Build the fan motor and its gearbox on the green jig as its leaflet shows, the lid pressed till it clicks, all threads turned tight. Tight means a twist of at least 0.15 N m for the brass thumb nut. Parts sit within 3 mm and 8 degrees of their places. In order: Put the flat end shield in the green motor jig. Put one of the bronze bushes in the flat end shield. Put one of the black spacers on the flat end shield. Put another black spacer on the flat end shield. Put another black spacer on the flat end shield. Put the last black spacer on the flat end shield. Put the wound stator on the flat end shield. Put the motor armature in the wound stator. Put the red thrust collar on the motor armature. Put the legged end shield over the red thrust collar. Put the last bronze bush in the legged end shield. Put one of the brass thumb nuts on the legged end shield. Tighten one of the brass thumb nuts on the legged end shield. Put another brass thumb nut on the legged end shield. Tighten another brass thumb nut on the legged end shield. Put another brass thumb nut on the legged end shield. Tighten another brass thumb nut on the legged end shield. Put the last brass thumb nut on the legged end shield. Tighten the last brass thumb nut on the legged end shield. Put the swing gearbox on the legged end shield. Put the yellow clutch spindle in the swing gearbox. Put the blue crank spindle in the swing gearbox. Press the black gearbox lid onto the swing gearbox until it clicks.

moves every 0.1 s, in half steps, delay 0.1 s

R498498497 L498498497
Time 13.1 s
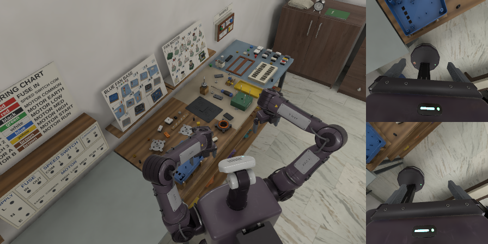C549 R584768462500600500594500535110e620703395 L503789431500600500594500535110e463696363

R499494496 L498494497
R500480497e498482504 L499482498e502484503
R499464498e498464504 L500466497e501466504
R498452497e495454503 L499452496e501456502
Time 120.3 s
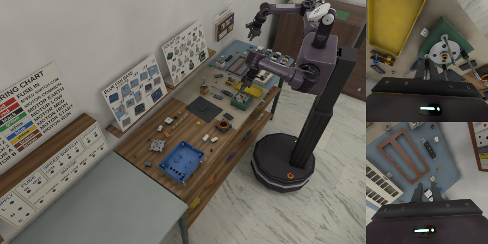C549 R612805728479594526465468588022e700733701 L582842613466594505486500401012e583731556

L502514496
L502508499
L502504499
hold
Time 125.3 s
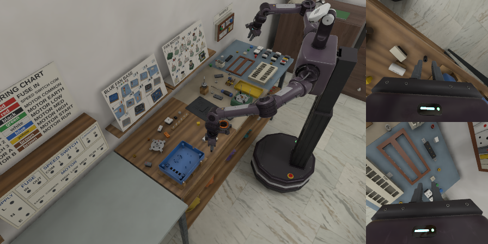C549 R612805727479594526465468588022e700733701 L521848493500600500486500401024e587747480

hold
hold
L503498500
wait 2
L501512504
L500526507
L499536506
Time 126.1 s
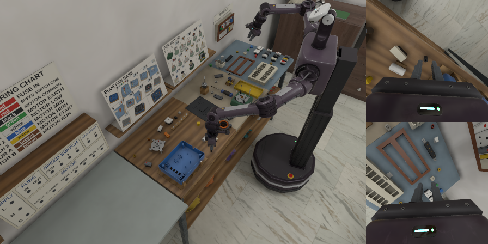C549 R612805727479594526465467588022e700733701 L521850493500600500486500401024e586748481

L500538503
L501532502
L503522500
L503510500
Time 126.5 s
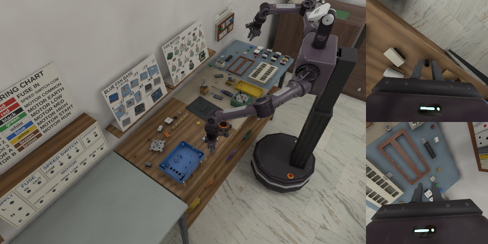C549 R612805727479594526465468588022e700733701 L520858494501600500486500401024e585752484

hold
hold
L502498499500500500476
hold
hold
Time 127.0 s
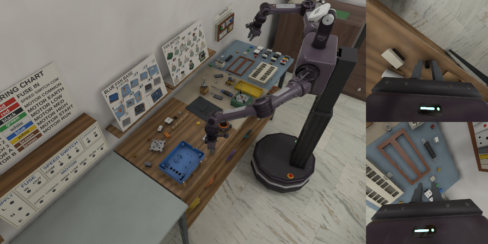C549 R612805727479594526465468588022e700733701 L520859494500600500486500401024e585752485

hold
hold
hold
L503496500
L503484500
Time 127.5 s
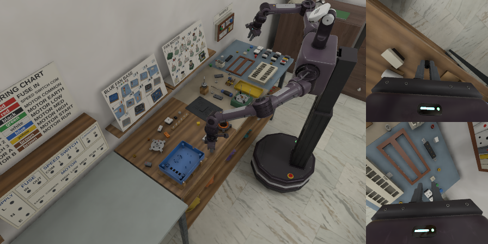C549 R612805727479594526465468588022e700733701 L520859494501600500486500401012e585752484

L504466502
L510442510501498502500
L519428523500494500500
L536434548500488500500
